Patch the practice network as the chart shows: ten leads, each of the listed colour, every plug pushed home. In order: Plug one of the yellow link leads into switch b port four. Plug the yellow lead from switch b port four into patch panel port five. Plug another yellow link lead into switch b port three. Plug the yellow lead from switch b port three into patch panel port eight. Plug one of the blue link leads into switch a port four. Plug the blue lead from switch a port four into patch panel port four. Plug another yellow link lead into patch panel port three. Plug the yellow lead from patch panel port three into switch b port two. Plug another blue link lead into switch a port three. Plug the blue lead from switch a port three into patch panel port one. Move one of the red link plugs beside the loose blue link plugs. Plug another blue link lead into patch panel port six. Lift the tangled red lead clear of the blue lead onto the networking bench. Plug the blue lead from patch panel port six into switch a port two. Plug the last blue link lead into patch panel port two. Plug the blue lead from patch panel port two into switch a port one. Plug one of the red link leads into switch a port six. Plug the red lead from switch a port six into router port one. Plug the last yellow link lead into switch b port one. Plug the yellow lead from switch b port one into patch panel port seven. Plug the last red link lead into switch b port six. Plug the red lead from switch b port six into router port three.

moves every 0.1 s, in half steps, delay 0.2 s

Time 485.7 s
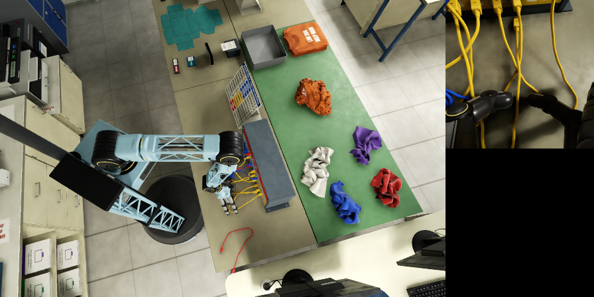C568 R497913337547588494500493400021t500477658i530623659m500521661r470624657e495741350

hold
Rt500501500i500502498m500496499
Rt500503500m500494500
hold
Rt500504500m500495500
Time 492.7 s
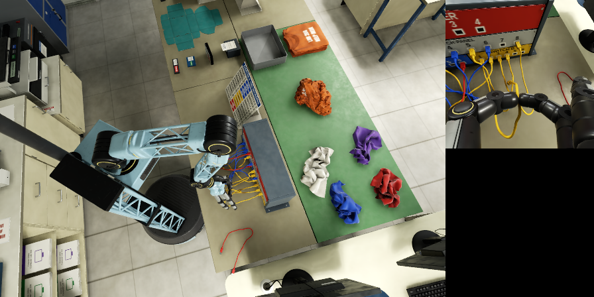C568 R495866333561579492495493400000t500486658i530602674m500507659r470594676e488703348

R513484527499494494500
R514480529499494494500
R514474524499494494500
R514470520501496493500
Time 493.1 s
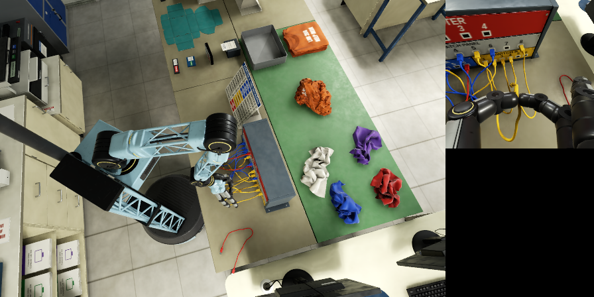C568 R496865337563577493497493400000t500486658i530602674m500507659r470594676e488702350

R512470512
R510476506500498496500
hold
R501496502t500515490m500477484
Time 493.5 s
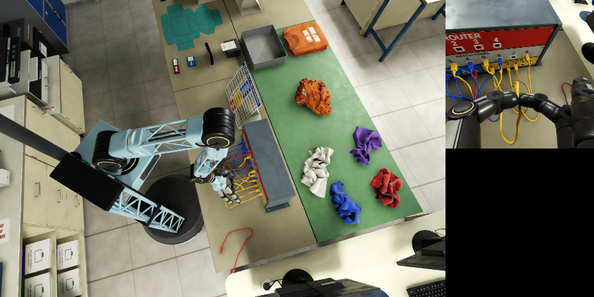C568 R499859341566575495500493400000t500486658i530602674m500507659r470594676e486697352

Rt500512493i500504497m500481488r500498501
Rt500509495i500503498m500486492r500496502
Rt500508496i500504497m500488493r500498501
Ri500506496r500501500
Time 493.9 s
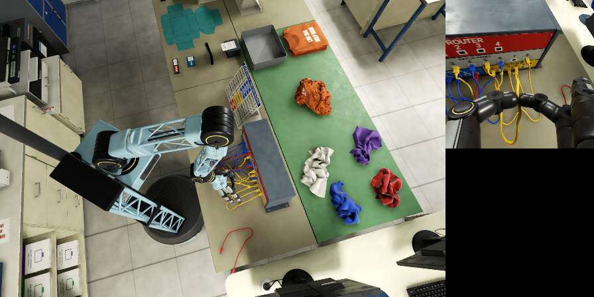C568 R500858341567574495500493400000t500486658i530602674m500507659r470594676e486696353

Rm500487493
Rr500502499
Ri500507496
hold
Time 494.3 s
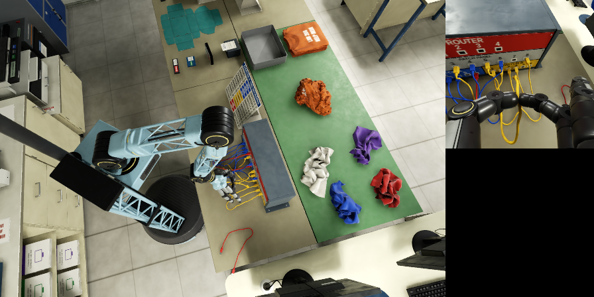C568 R500858341567574495500493400000t500486658i530601675m500507660r470593677e486696353

hold
Rr500501500
hold
hold
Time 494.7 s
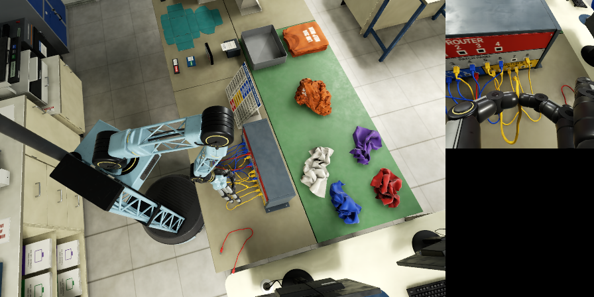C568 R500858341567574495500493400000t500486658i530606672m500507660r470594677e486696353

hold
R503502488501506502500
R505506473501510502500
R508510461501514502500t500509495m500486492
